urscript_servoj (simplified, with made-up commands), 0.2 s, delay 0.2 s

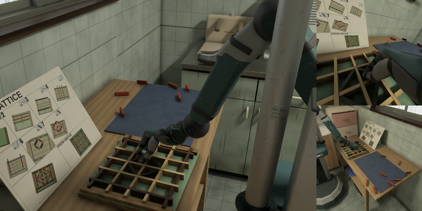R joints -80 31 127 -28 44, 118 544 41, -36 41 -84, 69 72 6, 0, tips 15 36 125, 16 56 126, 6 41 64. Torso joints 545. Base. Camera -649 168 662, 82 34 -45, 39 -92 1
servoj([-1.4018, 0.5373, 2.2150, -0.4894, 0.7731])
rq_move(255)
set_thumb([0.015, 0.036, 0.125])
set_index([0.016, 0.056, 0.126])
set_middle([0.006, 0.041, 0.064])
set_torso([0.545])
set_base([0.000, 0.000, 0.0000])

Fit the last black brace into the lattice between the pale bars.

rq_move(235)
set_thumb([0.016, 0.030, 0.125])
set_index([0.015, 0.063, 0.126])
set_middle([0.006, 0.042, 0.070])
set_base([0.000, 0.000, -0.0004])
